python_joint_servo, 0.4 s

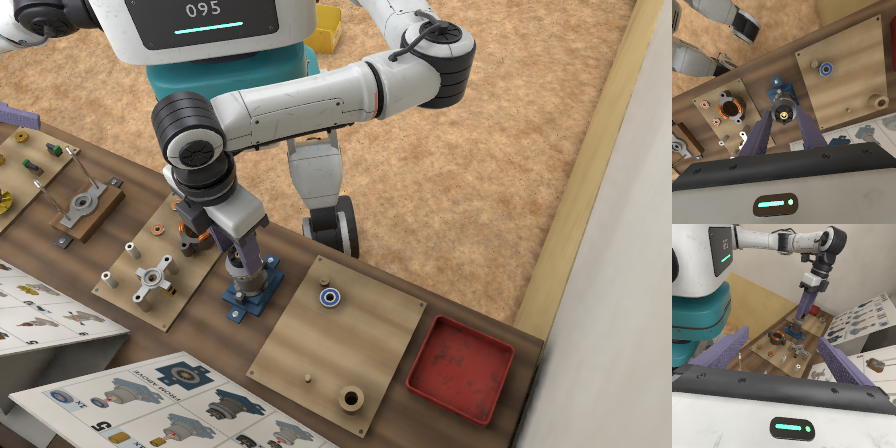R joints -21 59 53 118 -42 91 -57, 304 -285 223, 20 91 -36, 98 -17 11, 128. L joints 98 11 -83 85 -83 99 -155, 450 0 117, 0 -1 -100, 76 64 -1, 45. Torso joints 256. Camera 842 119 788, -53 3 -85, 14 99 -6
right.servo_j([-0.371, 1.033, 0.930, 2.068, -0.731, 1.581, -0.998])
right.gripper.move(0.128)
left.servo_j([1.708, 0.194, -1.445, 1.483, -1.444, 1.729, -2.704])
left.gripper.move(0.045)
torso.move(0.256)

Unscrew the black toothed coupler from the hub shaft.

left.servo_j([1.706, 0.194, -1.447, 1.483, -1.445, 1.727, -2.703])
left.gripper.move(0.005)
